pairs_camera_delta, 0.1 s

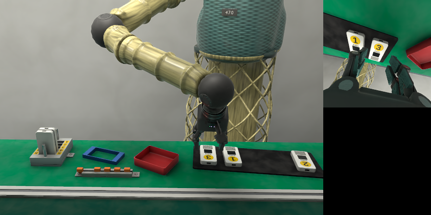R 145 101 885, 6 62 79, -99 -4 10, 61. Base. Camera 1257, 0 -93 -37

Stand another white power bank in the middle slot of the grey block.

position x=+2 y=+17 z=+16 | base forward=+0 left=+0 turn_left=+0.0
